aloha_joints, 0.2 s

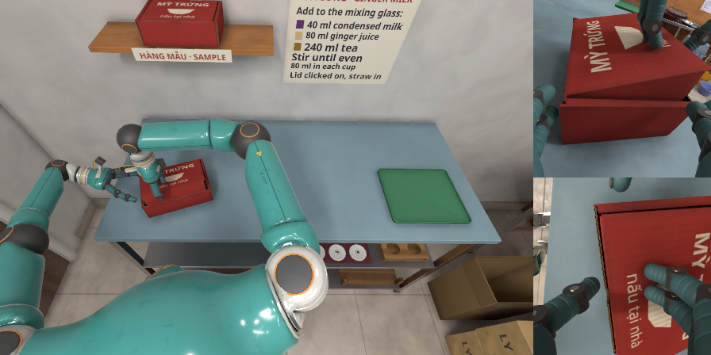R joints 112 29 -80 80 94 -84 73, 508 44 122, 5 1 -100, 100 3 5, 42, tips 0 -30 146, 12 29 146, -12 29 146. L joints 79 37 -49 28 136 -97 -2, 580 128 74, -26 -91 -33, -95 19 23, 126, tips 0 72 146, 12 -71 147, -12 -71 147. Torso joints 437. Base. Camera -47 -132 833, 57 -19 -80, -29 -96 2
[1.380, 0.645, -0.852, 0.492, 2.382, -1.686, -0.029, 1.00, 0.000, 0.072, 0.146, 0.012, -0.071, 0.147, -0.012, -0.071, 0.147, 1.951, 0.514, -1.397, 1.401, 1.637, -1.470, 1.269, 0.34, 0.000, -0.030, 0.146, 0.012, 0.029, 0.146, -0.012, 0.029, 0.146, 0.437, 0.000, 0.000, 0.000]

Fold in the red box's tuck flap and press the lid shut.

[1.380, 0.647, -0.852, 0.494, 2.382, -1.685, -0.028, 0.99, 0.000, 0.071, 0.146, 0.012, -0.071, 0.147, -0.012, -0.071, 0.147, 1.917, 0.490, -1.373, 1.284, 1.736, -1.537, 1.163, 0.33, 0.000, -0.030, 0.146, 0.012, 0.028, 0.146, -0.012, 0.028, 0.147, 0.437, 0.000, 0.000, 0.000]
